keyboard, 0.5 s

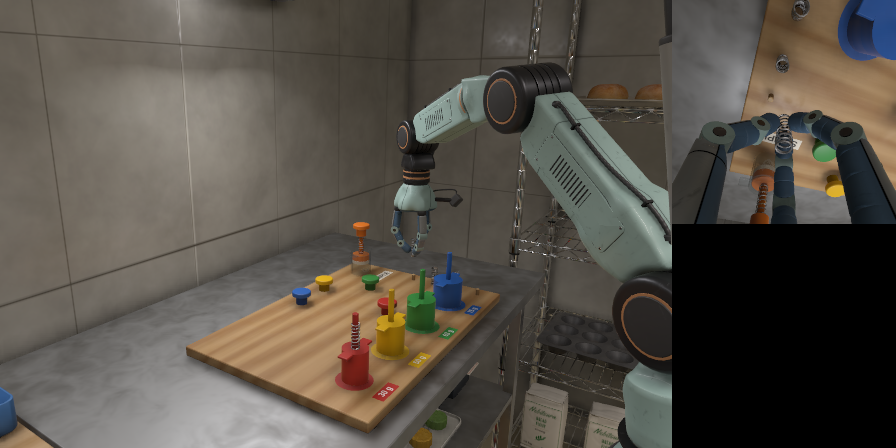R 179 368 1155, 0 100 0, -72 0 -70, 10, tips 0 -13 146, 12 6 146, -11 6 147. Base. Camera 477, 0 26 97, 100 0 0

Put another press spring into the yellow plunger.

> a26 r56 s98 x10
